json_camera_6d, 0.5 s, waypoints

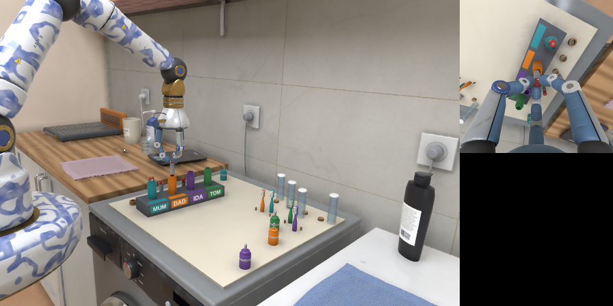R -168 15 1023, -5 98 21, -56 -20 80, 8, tips 0 -12 146, 12 6 146, -10 5 146. Base. Camera 441, 3 -96 -26
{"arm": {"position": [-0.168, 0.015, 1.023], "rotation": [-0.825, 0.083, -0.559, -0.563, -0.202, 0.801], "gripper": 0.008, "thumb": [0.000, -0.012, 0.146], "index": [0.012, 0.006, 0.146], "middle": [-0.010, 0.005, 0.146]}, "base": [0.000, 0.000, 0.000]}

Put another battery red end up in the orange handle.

{"arm": {"position": [-0.169, 0.024, 1.025], "rotation": [-0.825, 0.102, -0.556, -0.563, -0.228, 0.794], "gripper": 0.000, "thumb": [0.000, -0.005, 0.143], "index": [-0.001, 0.001, 0.140], "middle": [0.001, 0.001, 0.140]}, "base": [0.000, 0.000, 0.000]}
